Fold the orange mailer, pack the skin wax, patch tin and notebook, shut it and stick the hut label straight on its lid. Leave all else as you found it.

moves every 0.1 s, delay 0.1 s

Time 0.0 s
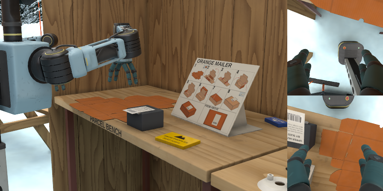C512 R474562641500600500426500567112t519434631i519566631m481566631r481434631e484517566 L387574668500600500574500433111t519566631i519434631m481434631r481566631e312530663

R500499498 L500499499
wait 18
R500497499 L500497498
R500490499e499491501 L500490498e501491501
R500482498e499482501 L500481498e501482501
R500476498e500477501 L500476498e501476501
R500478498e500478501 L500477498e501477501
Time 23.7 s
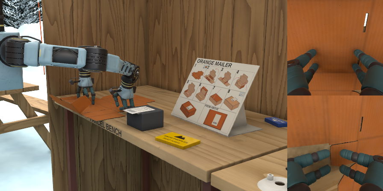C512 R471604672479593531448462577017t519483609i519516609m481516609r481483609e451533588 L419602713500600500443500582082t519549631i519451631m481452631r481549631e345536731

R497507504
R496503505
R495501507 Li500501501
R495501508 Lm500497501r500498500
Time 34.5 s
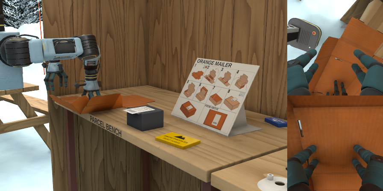C512 R431602688500600500443500582081t519451631i519548631m481548631r481451631e439524615 L378584718504600502557496582080t519548631i519452631m481452631r481548631e305526737

L463530503501532501500
L477519502501521501500
Rt500501501
Rm500502501 L496503500
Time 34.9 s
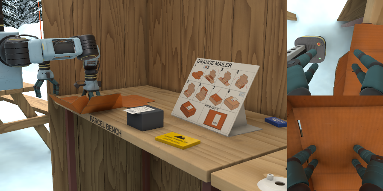C512 R431602688500600500443500582081t519451631i519548631m481548631r481451631e439524616 L366593719504600502582495558080t519548631i519452631m481452631r481548631e290528733

Ri500502501r500501501
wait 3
Rm500502500
R500510498 L502500500
L503500500
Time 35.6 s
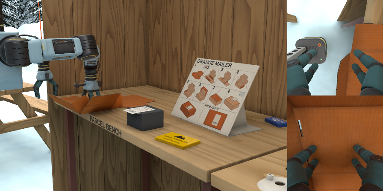C512 R431602688500600500443500582080t518451631i519548631m481548631r481451631e439524616 L365594719503600503582496556080t519548631i519452631m481452631r481548631e289528733

Rm500503500r500501500
Ri500503500
hold
hold
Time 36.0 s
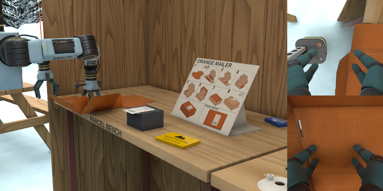C512 R431602688500600500443500582081t518451631i519548631m481548631r481451631e439524616 L365594719503600503582496557080t519548631i519452631m481452631r481548631e290528733

L505510503502500496500t500492494i500510491m500511490r500490490
L511520507504499493500t500487486i500512487m500513486r500487486
Rm500503500 L520522514506499491500t500482483i500518483m500518483r500482483
L528515519506500492500t500486486i500514486m500513487r500486487
L536497520505500494500t500490490i500510489m500510490r500490490
